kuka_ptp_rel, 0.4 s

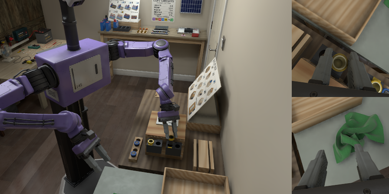R joints 121 82 50 131 41 59 34, 508 -278 234, 63 13 -77, 20 -98 0, 50. L joints 98 37 68 96 65 44 17, 612 71 188, 47 -38 -80, -63 -77 -1, 29. Torso joints 820. Base. Camera 1010 -668 934, -51 68 -54, 80 60 1

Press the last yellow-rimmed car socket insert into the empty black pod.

L: PTP_REL {A1 -1.12, A2 -0.77, A3 -0.44, A4 -0.64, A5 -1.22, A6 -0.49, A7 1.59}
L: GRIP(0.0)
